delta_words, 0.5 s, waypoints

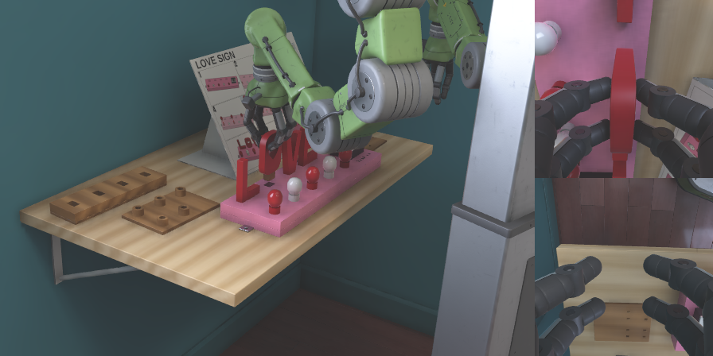R 437 558 1843, 0 100 0, -49 0 -87, 30, tips 18 -23 146, 18 23 147, -18 23 146, -18 -23 147. L 28 591 1571, 7 99 12, -85 0 53, 10, tips 18 12 146, 18 -14 146, -18 -14 146, -18 12 146. Base. Camera 732, 2 40 92, 100 -4 0

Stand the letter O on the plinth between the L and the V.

R right 0 close 1i500500500m500501500r500500500 L right 2 away 1 tipaway 0 close 10t500481490i500529484m500528486r500474485 B500500500
